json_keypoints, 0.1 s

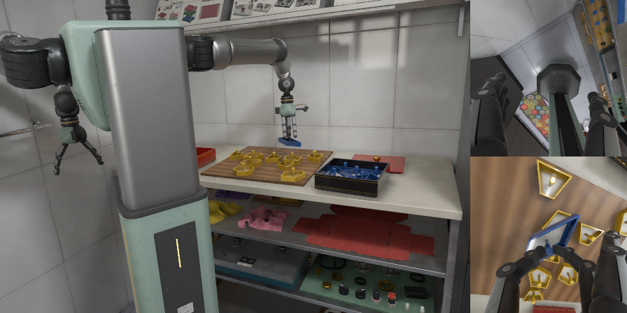R 267 -772 136, -10 6 -99, -79 60 12, 10, tips 0 -14 145, 23 91 138, 0 13 146, -23 91 138. L 371 135 166, 0 0 -100, -4 -100 0, 126, tips 0 76 145, 23 -74 147, 0 -74 147, -23 -74 147. Base. Camera -961 277 495, 82 -50 -27, -53 -84 -7
{"right": {"points": [279.5, -779.8, 255.3, 278.8, -781.1, 134.3, 255.2, -763.3, 138.0], "thumb": [0.0, -14.1, 144.8], "index": [23.0, 91.5, 138.3], "middle": [0.0, 13.4, 146.5], "ring": [-23.0, 90.9, 138.2]}, "left": {"points": [370.8, 134.9, 285.8, 368.2, 61.9, 165.8, 374.4, 207.8, 165.7], "thumb": [0.0, 75.7, 144.9], "index": [23.0, -74.0, 146.6], "middle": [0.0, -74.0, 146.6], "ring": [-23.0, -74.0, 146.6]}, "base": [0.0, 0.0, 0.000]}

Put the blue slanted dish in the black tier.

{"right": {"points": [242.0, -781.5, 256.0, 238.9, -778.8, 135.6, 227.2, -762.8, 137.9], "thumb": [0.0, -9.9, 143.2], "index": [23.0, 94.6, 135.8], "middle": [0.0, 6.6, 143.9], "ring": [-23.0, 89.7, 139.1]}, "left": {"points": [370.8, 134.9, 285.7, 368.1, 61.9, 165.8, 374.3, 207.8, 165.7]}, "base": [0.1, 0.0, 0.000]}
